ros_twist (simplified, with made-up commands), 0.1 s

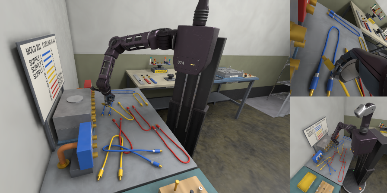R 244 -477 62, 15 5 -99, -92 -35 -16, 5, tips 13 26 105, 19 45 104, 5 42 106, -9 36 47, -18 35 43. Base. Camera 818 218 572, -75 -49 -44, -57 82 7

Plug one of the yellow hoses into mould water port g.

twist: {linear: {x: 0.151, y: 0.183, z: 0.000}, angular: {x: -0.03, y: 0.04, z: 0.83}}
gripper: {position: 0.000}
thumb: {thumb_x: 0.000, thumb_y: 0.000, thumb_z: 0.000}
index: {index_x: 0.005, index_y: -0.018, index_z: 0.005}
middle: {middle_x: 0.000, middle_y: 0.000, middle_z: 0.000}
ring: {ring_x: 0.000, ring_y: 0.000, ring_z: 0.000}
little: {little_x: 0.000, little_y: 0.000, little_z: 0.000}
cmd_vel: {linear: {x: 0.000, y: 0.000}, angular: {z: 0.00}}
